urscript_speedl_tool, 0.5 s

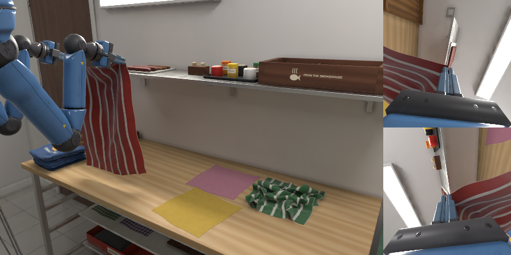R -288 117 1277, 50 32 81, -16 95 -28, 2. L -566 118 1450, 50 32 80, 18 -95 27, 2. Base. Camera 724, -1 30 95, 100 2 0

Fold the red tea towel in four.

speedl(in_tool([0.011, 0.055, 0.001, 0.00, 0.00, 0.00]), a=5) # right
rq_move(240) # right
speedl(in_tool([0.010, -0.055, 0.001, 0.00, 0.00, 0.00]), a=5) # left
rq_move(255) # left
set_base([0.000, 0.000, 0.000])
